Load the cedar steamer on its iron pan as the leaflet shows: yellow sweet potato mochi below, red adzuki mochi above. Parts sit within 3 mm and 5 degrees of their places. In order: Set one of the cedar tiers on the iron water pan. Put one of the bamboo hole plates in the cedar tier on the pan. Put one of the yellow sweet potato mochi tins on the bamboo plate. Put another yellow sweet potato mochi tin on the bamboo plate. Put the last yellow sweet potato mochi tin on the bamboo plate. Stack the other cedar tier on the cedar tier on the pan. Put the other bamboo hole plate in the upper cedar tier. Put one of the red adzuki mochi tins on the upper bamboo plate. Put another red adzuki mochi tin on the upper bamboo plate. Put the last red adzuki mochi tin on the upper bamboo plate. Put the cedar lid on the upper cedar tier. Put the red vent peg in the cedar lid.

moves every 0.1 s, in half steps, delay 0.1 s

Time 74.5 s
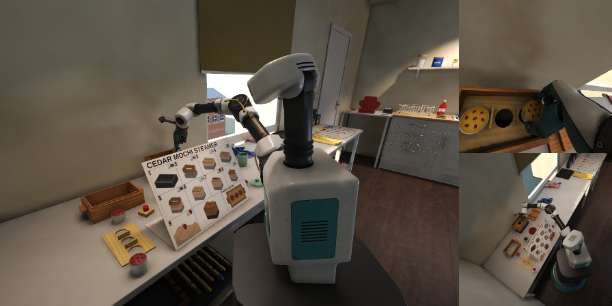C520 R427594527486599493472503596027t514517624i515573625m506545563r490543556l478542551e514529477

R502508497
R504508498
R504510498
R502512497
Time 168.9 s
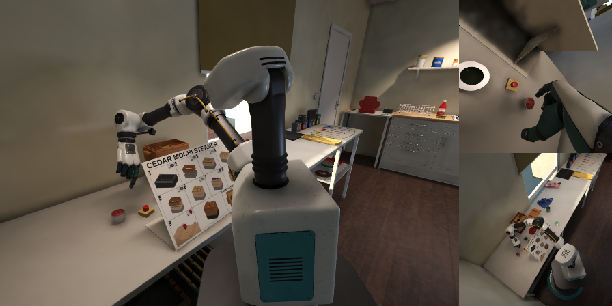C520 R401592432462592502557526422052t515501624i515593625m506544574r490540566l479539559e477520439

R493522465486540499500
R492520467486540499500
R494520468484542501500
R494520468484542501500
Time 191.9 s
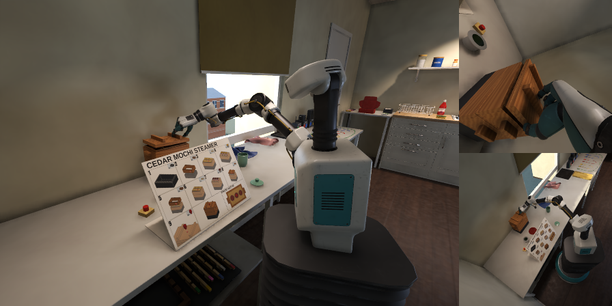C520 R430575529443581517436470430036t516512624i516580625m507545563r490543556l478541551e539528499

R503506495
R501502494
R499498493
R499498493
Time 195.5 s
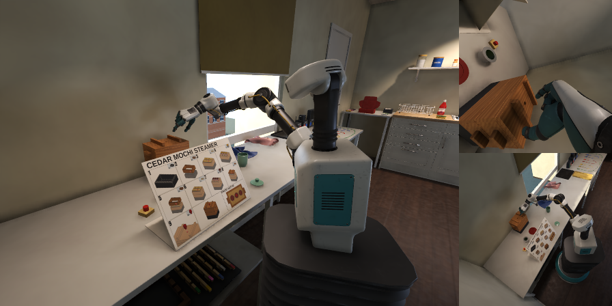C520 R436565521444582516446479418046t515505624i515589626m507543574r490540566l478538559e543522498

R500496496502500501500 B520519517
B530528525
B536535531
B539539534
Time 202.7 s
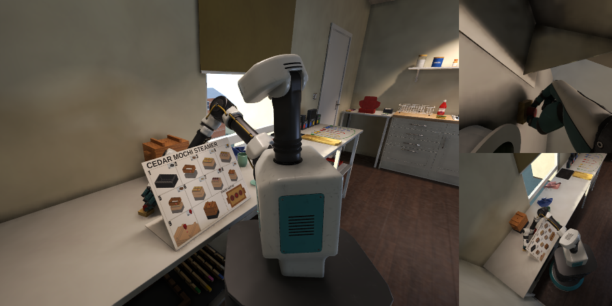C520 R418622428438574476536500407008t515528624i516558626m507543571r490540563l479540557e494531475

Rm500500497r500500497l500500498
Rm500500497r500500497l500500498
hold
Ri507467482m500500497r500501497l500501498
hold
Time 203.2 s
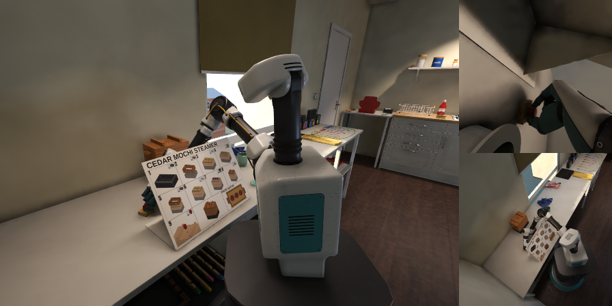C520 R418622428438574476536500407008t514528624i516558626m507544566r490541558l479540553e494531475

Rm500500497l500501498
R502492497m500501498r499501499
R502488497
R501480498
R501472498t505534486r500501499l500501499
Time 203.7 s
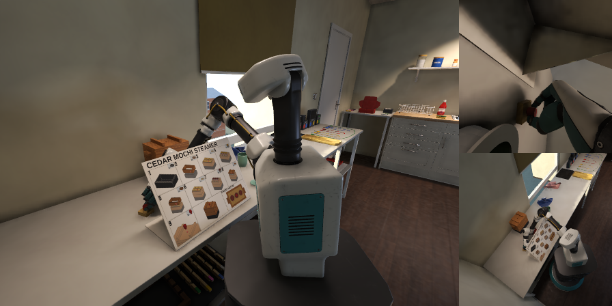C520 R418621428438574476536500407008t514528624i516558626m507545563r490542556l478541551e495531475

R500460503
R503448510
R502434528500504500500
R501424550500508500500
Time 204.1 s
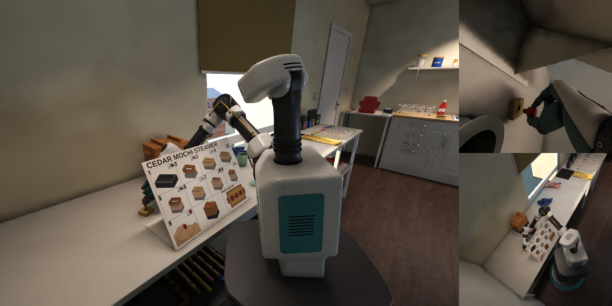C520 R418613430438574476536500407008t514528624i516558626m507545563r490543556l478542550e498529476

R498416570500512500500
R497410582500514500500
R497408586500516500500
R498408588500516500500
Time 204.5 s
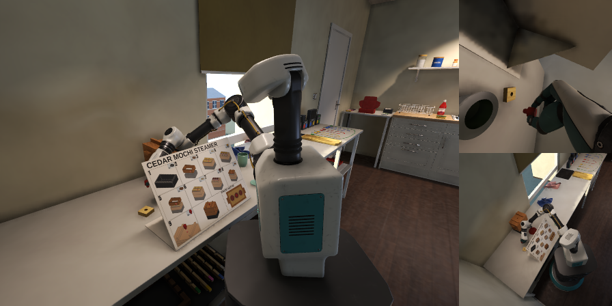C520 R417598444436574481529500404008t514528624i516558626m507545563r490543556l478542550e510530482

R499410586501516498500
R501412587501516498500
R500410592501518498500
R502412593500518500500
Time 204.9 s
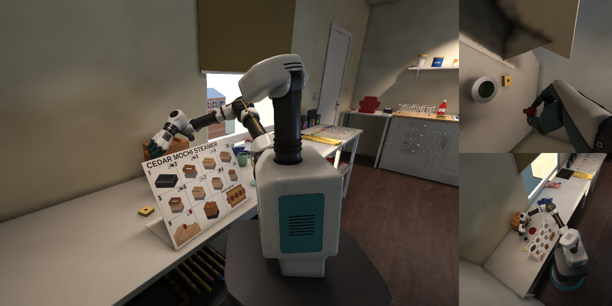C520 R417582461434574488519500402008t514528624i516558626m507545563r490543556l478542550e517531485

R502416593500518500500
R504418594500520500500
R503424598500522500500
R505434602502524501500
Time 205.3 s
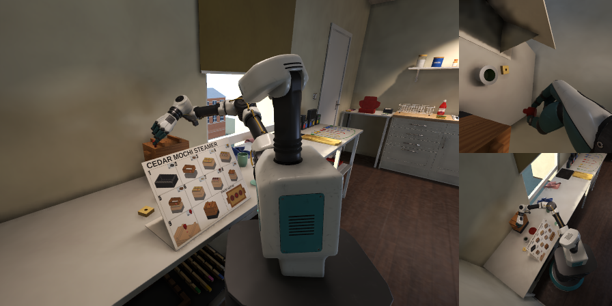C520 R417566480433574495506499400008t514528624i516558626m507545563r490543556l478542550e520530485

R507450609502526501500
R508470615502528501500
R508498612500530500500
R507526604501528498500
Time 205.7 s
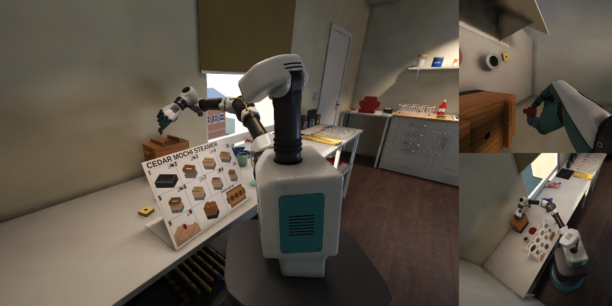C520 R418558501433574507489500401008t514528624i516558626m507545563r490543556l478542550e518530485

R504548577501522498500
R502558546
R500548517502506501500
R500524503
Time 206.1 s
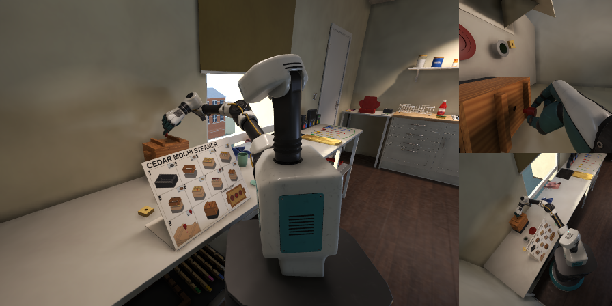C520 R418568515435575515478500403008t514528624i516558626m507545563r490543556l478542550e515536486

hold
hold
R504496495
R502498494
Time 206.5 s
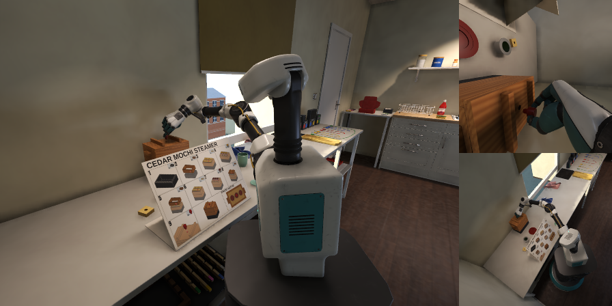C520 R418570516435574516477500403008t514528624i516558626m507545563r490543556l478542550e515537487

R503500492
R504500488498500499500
R504498488
Rt506534486m500500499
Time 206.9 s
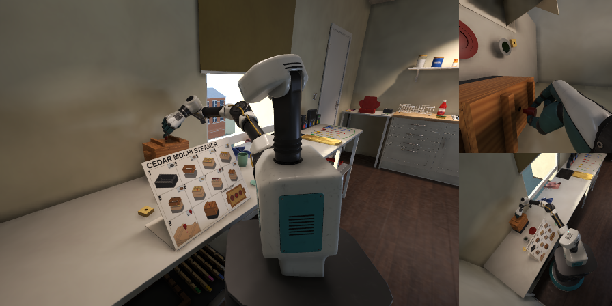C520 R418570515435575515477499403008t514528624i516558626m507545563r490543556l478542550e516537487

R504502495
R502506497
R504510498
R502510497
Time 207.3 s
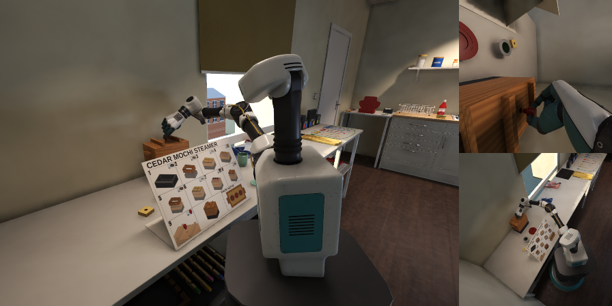C520 R418571515435575515477499403008t515528624i516558626m507545562r490543556l478542550e516538487

R504508495
R504506495
R505504496
R504504498
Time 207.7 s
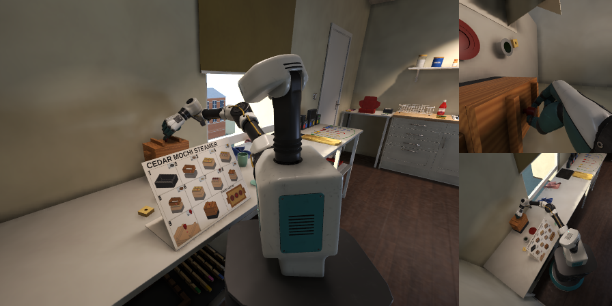C520 R418574514435575515477499403008t515528624i516558626m507545562r490543556l478542550e516538488

R502506497
R502510497
R500514497
R500516497
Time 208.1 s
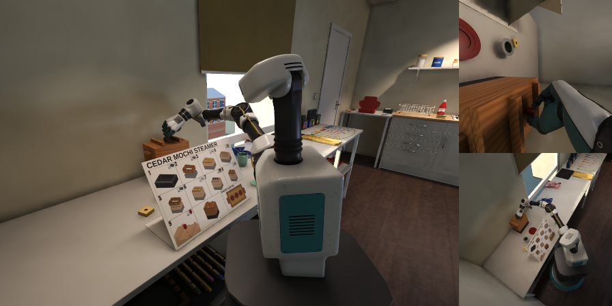C520 R418575515435575515477499403008t514528624i516558626m507545562r490543556l478542550e517539488

R500518497
R500518497
R498516499
R500514497
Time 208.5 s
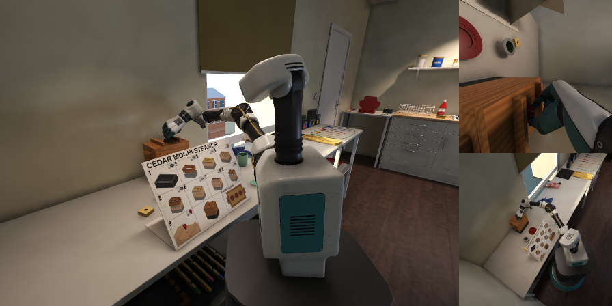C520 R418577515435574515477499403008t514528624i516558626m507545562r490543556l478542550e517540488

hold
hold
R497512498498500499500t508531488i506471485r500501500
R497512498497500498500t507524492i504477490
Rt506519494i503482493
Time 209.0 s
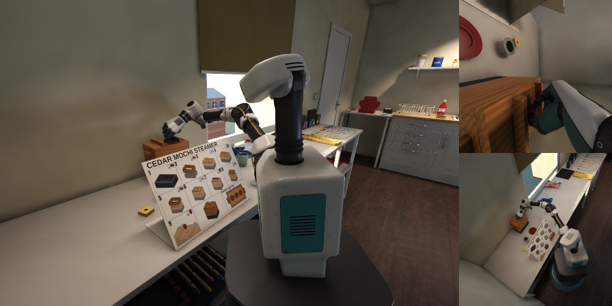C520 R418577515435574515476499403008t514528624i516558626m507545562r490543556l478542550e517540488

Rt506516496i502485495
Rt505514497i501488496
Rt505512497i501490496
Rt504507498i501494498
Rt502504499i500497499
Rt500500501i500499500
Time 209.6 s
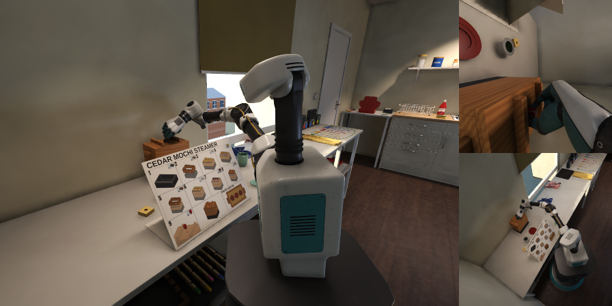C520 R418577515435574514476498403010t514527624i516558625m507545562r490543556l478542550e516540488

Rt500498500i500502500
Rt500497500i499504500
Rt501491499i499515500m500500502r500499502l500499501
Rt502490500i499518500m500499507r500496504l501498505
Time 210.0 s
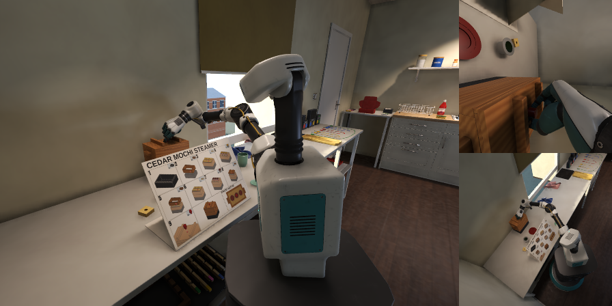C520 R417577515435574514476498403012t514524624i516559625m507545562r490543556l478542550e516540488

Rt502491500i499519500m500499505r500499505l500499504
R501508496t503493500i500515500m500498505r500499503l500500504
R504494495t505494501i501509501m499500506r500501504l501499504
R509472491t504502501i501501501r500499505l501499505
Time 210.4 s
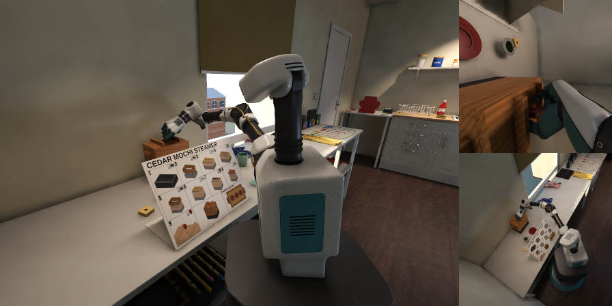C520 R417577514435575514476498403027t512518623i514576624m507543568r490541560l478540555e516540488

R515440489t503508500i501492500m500501501r500500503l501499502
R524410488m500500497r500500498l500500498
R530402490l501500497
R529414494497500500500t500498501i500500501m500500503r500499502l500500502
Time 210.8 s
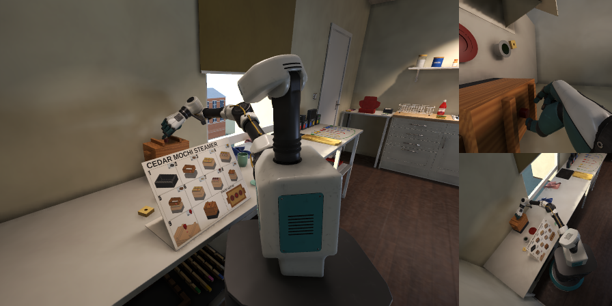C520 R419569514435575514476498403020t515523624i515573625m506544572r490541564l479539558e518537488

R523440499t500501500i500499500m500500503l500500502
R512468501t500498500i500502500m500500503l500500502
Ri499500500l500500501
hold
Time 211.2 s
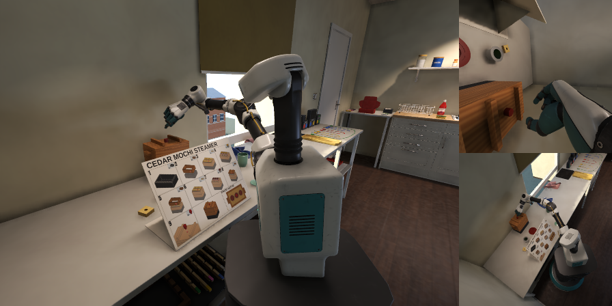C520 R423557514435575513476497403019t515524624i516572625m506543573r490540565l479539559e519534486

hold
hold
hold
R504498495
hold
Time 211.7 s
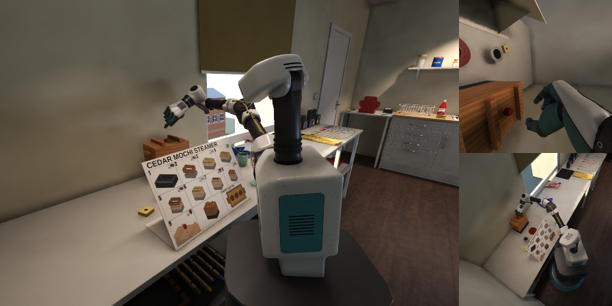C520 R423557514435575513476497403021t515522624i515573625m506543574r490540566l478539560e519534486

hold
R505496496
hold
hold
hold
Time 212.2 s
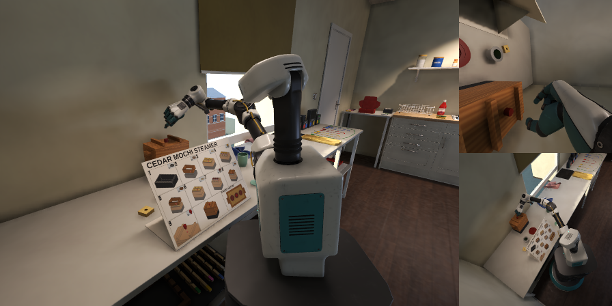C520 R423557514435575513476497403021t515522624i515573625m506543574r490540566l478539560e519534487

hold
hold
hold
hold
